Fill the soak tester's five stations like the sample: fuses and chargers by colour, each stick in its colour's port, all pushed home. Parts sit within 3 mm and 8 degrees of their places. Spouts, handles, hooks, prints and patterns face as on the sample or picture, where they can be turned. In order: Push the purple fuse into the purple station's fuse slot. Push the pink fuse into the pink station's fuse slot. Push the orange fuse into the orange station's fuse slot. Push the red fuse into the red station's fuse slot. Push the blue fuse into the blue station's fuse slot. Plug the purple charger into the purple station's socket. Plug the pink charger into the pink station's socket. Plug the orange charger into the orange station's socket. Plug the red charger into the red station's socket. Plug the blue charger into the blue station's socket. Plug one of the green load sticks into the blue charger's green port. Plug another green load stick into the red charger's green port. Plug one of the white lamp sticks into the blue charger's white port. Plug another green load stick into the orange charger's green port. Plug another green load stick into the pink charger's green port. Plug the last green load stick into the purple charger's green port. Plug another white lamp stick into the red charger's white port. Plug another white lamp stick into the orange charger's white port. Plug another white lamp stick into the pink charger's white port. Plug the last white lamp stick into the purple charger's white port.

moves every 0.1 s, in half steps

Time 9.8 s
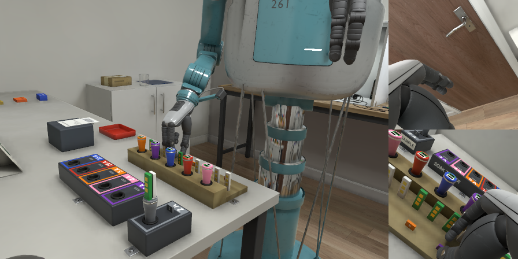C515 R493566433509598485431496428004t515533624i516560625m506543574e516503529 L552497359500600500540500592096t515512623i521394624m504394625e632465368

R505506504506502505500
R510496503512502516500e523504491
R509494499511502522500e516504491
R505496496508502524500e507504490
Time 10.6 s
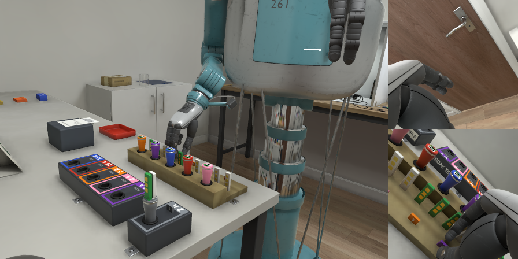C515 R494567434492599493431489429004t515533624i516560625m506544575e519505526 L551497359500600500540500592096t515512623i521394624m504394625e632465368

hold
hold
hold
Rt500505500i500496500
hold
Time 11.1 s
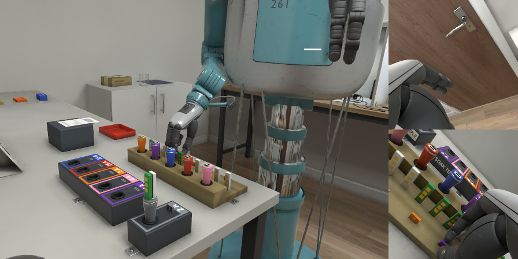C515 R494567434492599493431489429001t515535624i516558625m506544575e519505526 L552497359500600500540500592096t515512623i521394624m504394625e632465368

Rt500505500i501495500
Rt500505500i501495500
Rt500504500
Rt500501500i500499500
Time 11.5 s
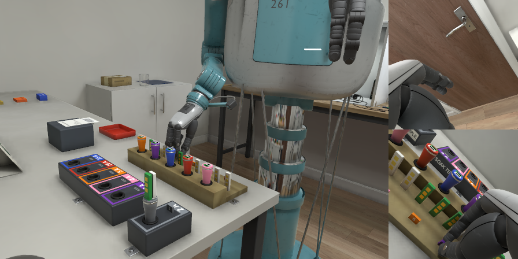C515 R494567434492599493431489429000t515539625i517555626m506544575e519505526 L552497359500600500540500592096t515512623i521394624m504394625e632465368

Rt500505498i500495498m500500499
Rt500509496i501490496m500500497
Rt501511495i502489495
Rt501511496m500500497
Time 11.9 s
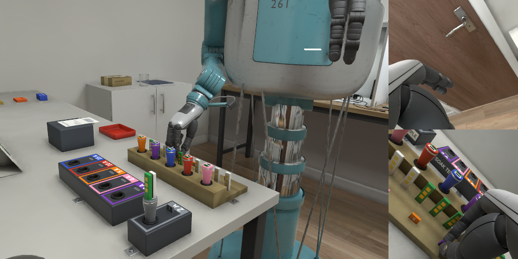C515 R494567434492599493431489429000t515540624i516553625m506544572e519505526 L552497359500600500540500592096t515512623i521394624m504394625e632465368

R500494500t501512496i502489496m500500497
R500480500m500500497
R499460496m500500497
R497442492e484498505
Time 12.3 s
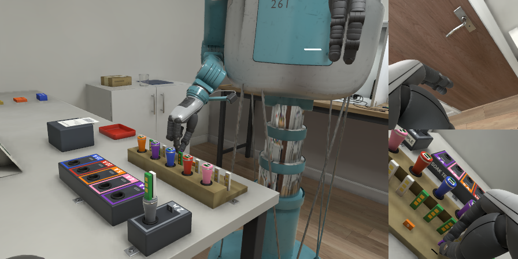C515 R494562433492599493431489429000t515540624i517554625m506544568e519504527 L552497359500600500540500592096t515512623i521394624m504394625e632465368

R492432476m500500497
R484428450
R475442424502498499500m500500497
R469466406503498498500e454544400
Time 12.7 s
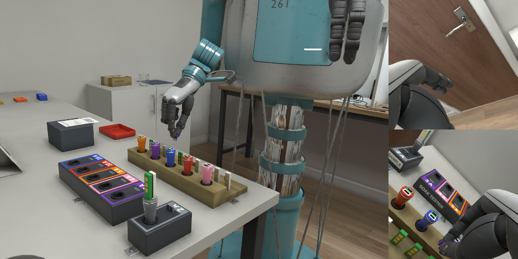C515 R490549422492599493431490428000t515540624i517554625m506544565e514509519 L552497359500600500540500592096t515512623i521394624m504394625e632465368

R465486397m500501497e439536389
R462494394502500496500e445524387
R462498394e462514389
R465500394500500497500e458504392
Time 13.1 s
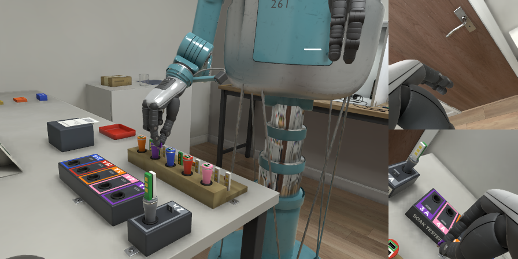C515 R482548400495600495431493428000t515540624i517554625m506545563e504514495 L552497359500600500540500592096t515512623i521394624m504394625e632465368

R467500400502498499500e452494399
R466500409502498499500e461488409
R472508424500500497500e480486425
R482520441e487488448
